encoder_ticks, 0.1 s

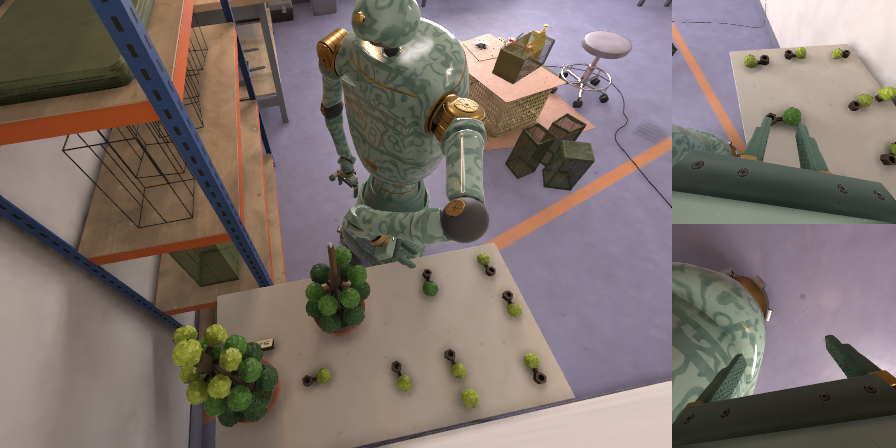R joints 2 24 -81 42 -15 -19 -73, 27 -284 341, 0 1 -100, -1 -100 -1, 110. L joints 110 43 -133 120 136 -124 61, 323 346 830, -41 61 -67, 84 55 -1, 35. Torso joints 247. Base. Camera 760 583 1715, -33 -45 -83, -76 65 -5
2073,2326,1125,2527,1875,1826,1213,110,3304,2542,537,3412,3594,633,2743,35,247,0,0,2048

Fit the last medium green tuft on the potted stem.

2073,2327,1124,2528,1876,1826,1213,110,3233,2591,572,3374,3582,646,2782,35,247,0,0,2048
